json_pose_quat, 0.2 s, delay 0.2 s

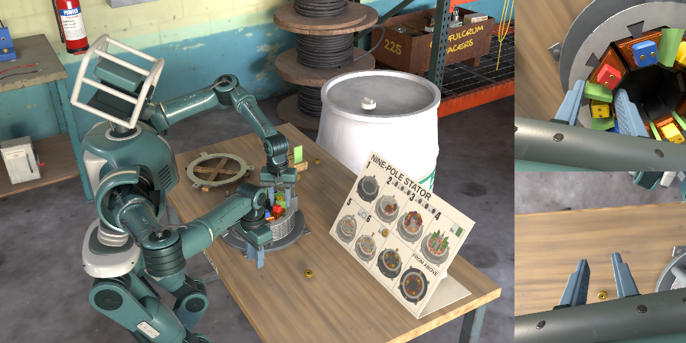R 361 -301 133, 1 0 -100, -49 87 0, 30. L 474 -2 99, 3 -1 -100, -94 34 -3, 40. Base. Camera 279 -1450 1130, 7 85 -53, 99 -12 -5
{"right": {"position": [0.361, -0.301, 0.133], "rotation": [0.002, -0.252, 0.968, -0.001], "gripper": 0.030}, "left": {"position": [0.474, -0.002, 0.099], "rotation": [0.008, -0.573, 0.819, -0.013], "gripper": 0.040}, "base": [0.000, 0.000, 0.000]}

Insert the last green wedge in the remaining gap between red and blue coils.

{"left": {"position": [0.474, -0.002, 0.107], "gripper": 0.048}}
